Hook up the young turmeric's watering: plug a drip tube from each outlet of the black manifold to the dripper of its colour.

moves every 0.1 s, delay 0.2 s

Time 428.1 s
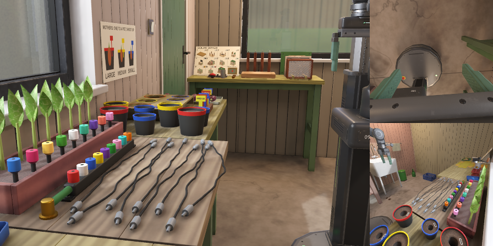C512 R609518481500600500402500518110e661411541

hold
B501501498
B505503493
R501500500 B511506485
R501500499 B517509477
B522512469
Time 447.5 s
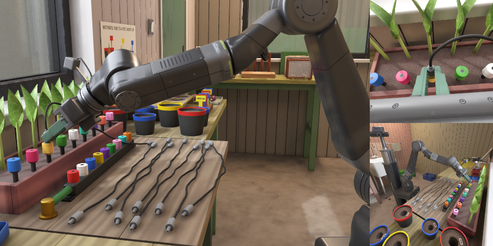C512 R423551444423562515519500598011e553483427

hold
hold
R503496500
R510487499500500501500
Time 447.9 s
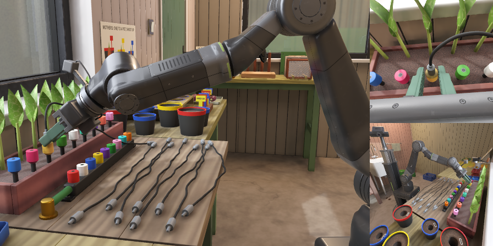C512 R422552444424563515519499598024e553484427

R520477496500500502500
R530469494
R538468494500500500500
R543471501501498497500
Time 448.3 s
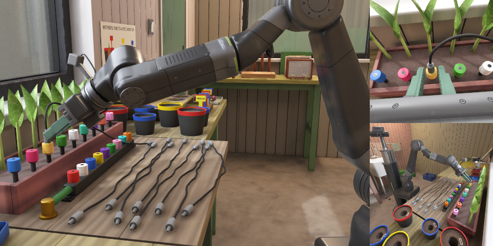C512 R428546443423562515519500598024e562478427

R544476512503496492500
R533491527505492485500
R520506537507488479500
R512514541508486476500
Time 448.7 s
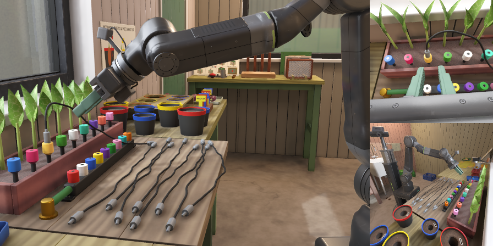C512 R446534445427567514515495599024e578472429

R510515540509486476500
R510514540509486476500
R510514540509486476500
R510513540509486476500
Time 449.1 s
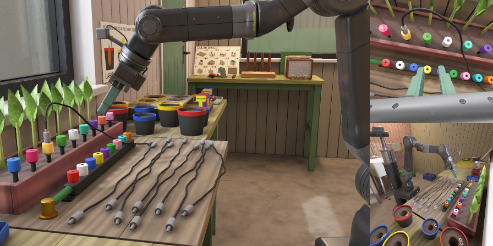C512 R452540462452587511490482598024e567476435

R510513540509487476500
R510513539508487477500
R509513539508486477500
R509513539509486477500
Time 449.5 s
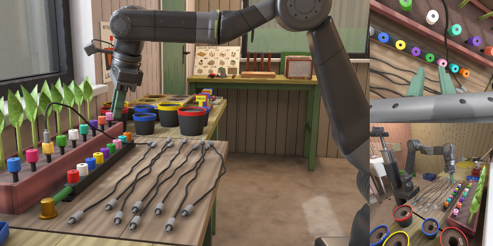C512 R456547482487598517459479589024e551485441

R509514539510486476500
R509513538509486476500
R508514538509487477500
R509519538508488480500
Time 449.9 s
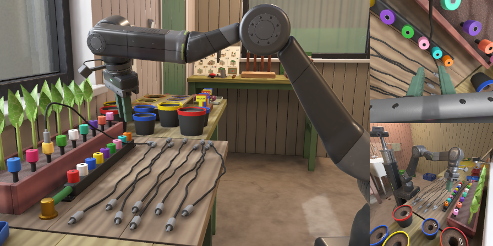C512 R459552498513595528437486577024e535499448

R510524534507490483500
R509524524504494490500
R507522513502498496500
R504513505
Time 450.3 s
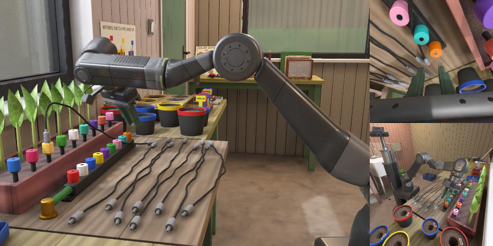C512 R463561513534585541424499564024e527509453

hold
hold
hold
hold
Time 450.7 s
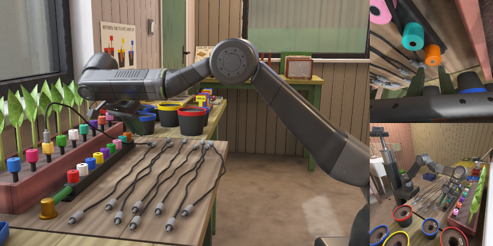C512 R464566516535584542423500564024e527509454

hold
R501498498
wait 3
R503501499499496501490
R505504498498493501500
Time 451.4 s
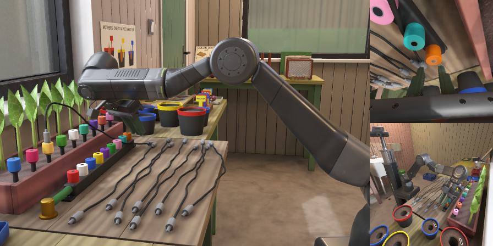C512 R464566515534584542423500563024e527509453

R507504497498491502500
R507504497497490502500
R507503496496489502500
R507504497496488502500
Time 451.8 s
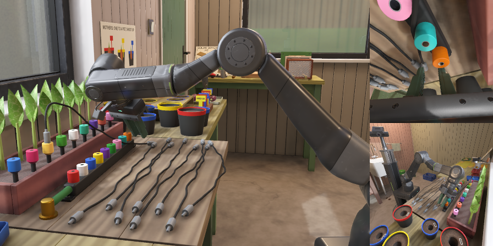C512 R467568514527586543415500553024e533502452

R506506497497489502500
R506507497498492502500
R504510498499495501500
R503511499
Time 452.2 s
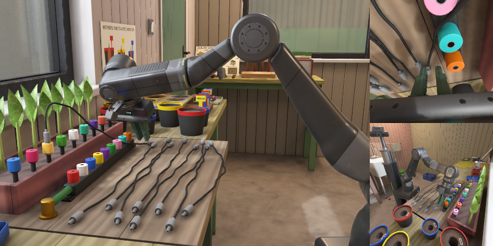C512 R469571513518589542408500539014e539496451

R502510499
R501506499500501500507
hold
R501502499499500500500
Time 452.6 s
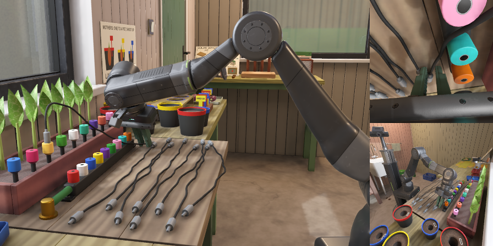C512 R469575513517589543408500538014e539496451

hold
R502502500500501500503
R504502502502503500500
R507502505503505499500
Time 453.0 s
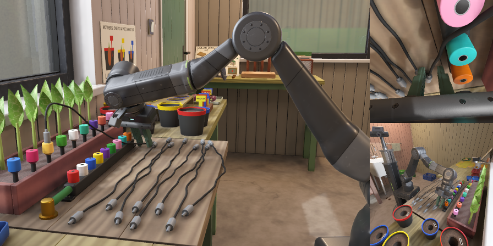C512 R469575513518589543408500539024e539496451

R508502508505508498500
R508502510505509497500
R507502510504507497500
R506503509503505499476
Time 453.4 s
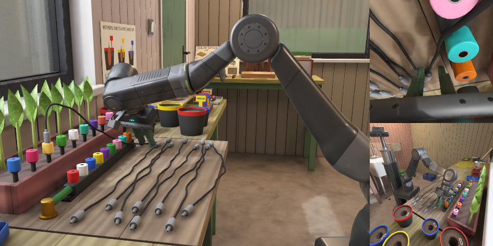C512 R472575516525585546412500547024e537498452

R504501505502503500500
hold
hold
hold
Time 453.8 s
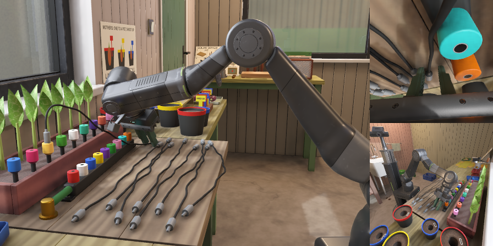C512 R473576518528584547414500552015e536500453

hold
hold
hold
hold
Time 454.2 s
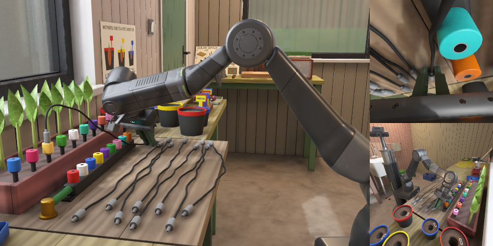C512 R473576518528584547414500552011e536500453

hold
hold
hold
hold
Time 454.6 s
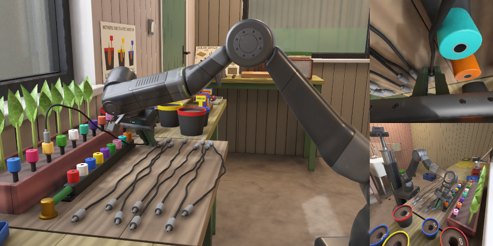C512 R473576518528584547414500552011e536500453

hold
hold
hold
R501499500500500500510
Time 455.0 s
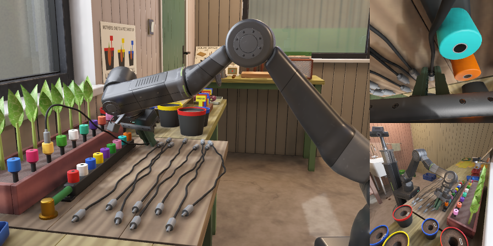C512 R473576518528584547414500552011e536500453

R501499500500500500508
hold
hold
hold
hold
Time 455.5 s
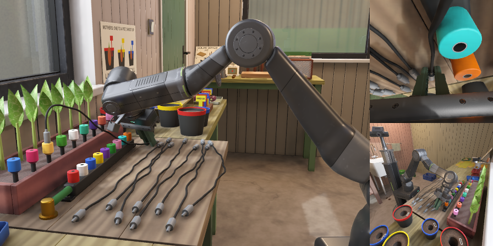C512 R473576518528584547414500552021e536500453

R502499501
R504499505
R505499507500500500479
R504499504
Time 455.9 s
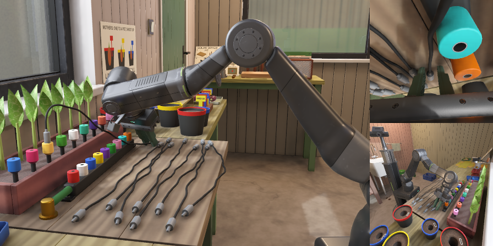C512 R473576519528584547414500552021e536500454

hold
hold
hold
hold
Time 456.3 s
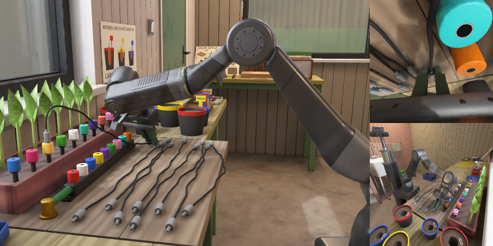C512 R474576521528584547414500552011e536499454

R501488499500500501500
R501476498499502503500
R500468492496506508500
R498468485494510513500
R496473477492513518500
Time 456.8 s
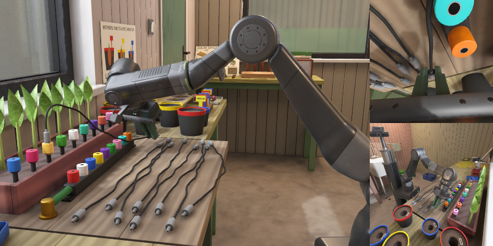C512 R474566519523588542418495557011e540496453

R494481471491515520500
R493487468491515520500
R492489467490515521500
R492490466490515521500
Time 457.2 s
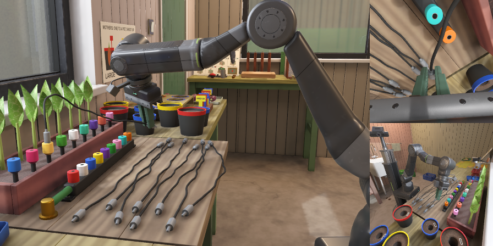C512 R471559508506596529434483573011e549488450

R492490465490516521500
R492491465490516521500
R492490466491515521500
R491490466491515521500
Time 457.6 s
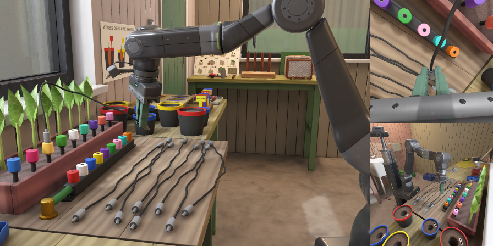C512 R467554491477596515464477590011e561480444

R491490465490515521500
R491490465490515521500
R491490465491515521500
R490490466491515521500
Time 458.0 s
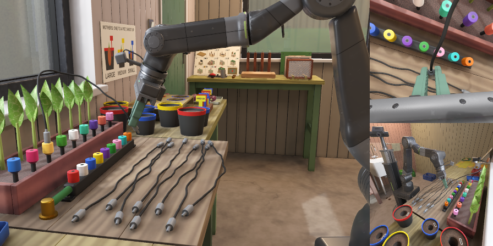C512 R462550476450586511493484598011e573474438

R489491466491515520500
R484496466492513517500
R479502468494509514500
R478510479496505508500
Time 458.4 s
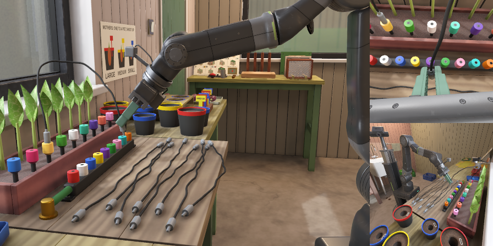C512 R457548463433573513514495599011e580471433

R482514491
R490510498
hold
hold
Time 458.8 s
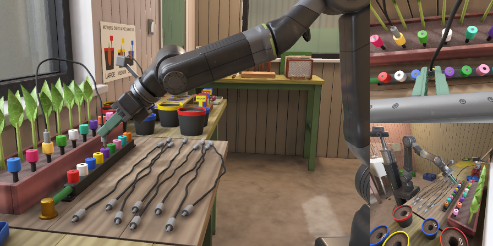C512 R449553457428568514519500598011e573474432

hold
hold
R501499501
hold
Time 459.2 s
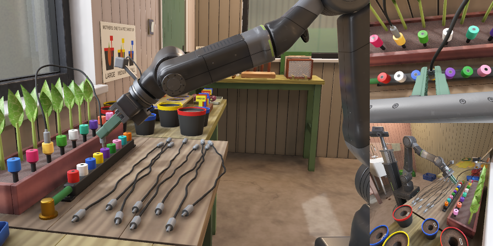C512 R449552457428568514519500598011e573474432

R501499501
hold
hold
hold
hold
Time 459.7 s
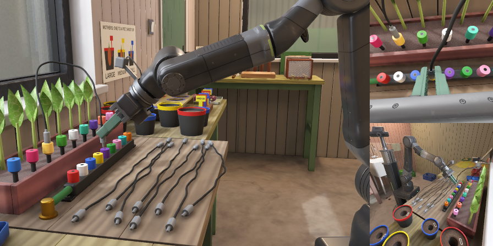C512 R449552458428568514519500598011e573474432

hold
R494504501
R488509502
R490509502501501501500
R496506501
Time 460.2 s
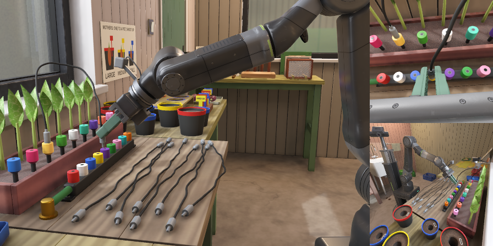C512 R448554458428568514519500598011e570475432

R500505500500500500500
R501507500
R501510500500500499500
R501515500499500498500
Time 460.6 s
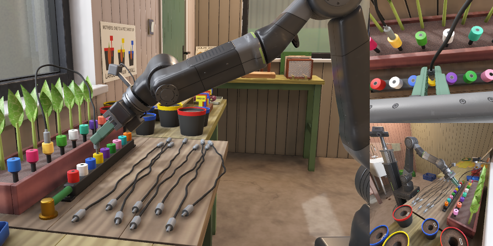C512 R445557458428568515519499598011e568476432

R500516500499500498500
R499519500500500497500
R499521500
R499519500
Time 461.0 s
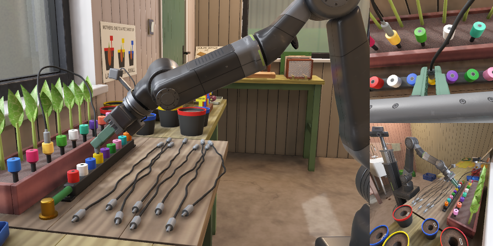C512 R446559458428567514519500598011e566476432

R499508500499500498500
R500500500500500500500
R500498500
hold
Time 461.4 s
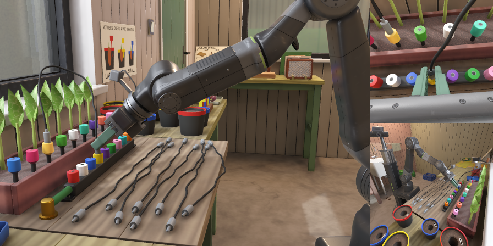C512 R446560458427567514519500598011e567476432

hold
R499502500500500499500
R499505500499500499512
R499506500
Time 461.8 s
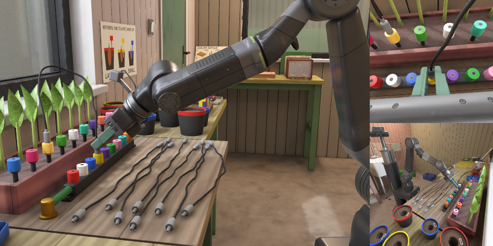C512 R446560458428568515519499598011e567476432

R499506500500500499500
hold
hold
hold
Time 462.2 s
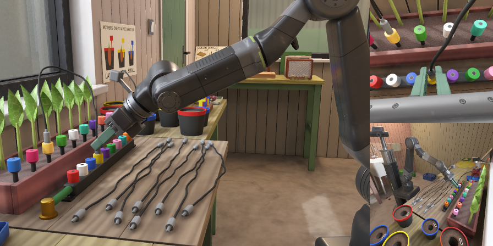C512 R445561458428568514519500598023e566477432

R503496500
R511486498500500501500
R519476495499501501500
R526473489495505498500
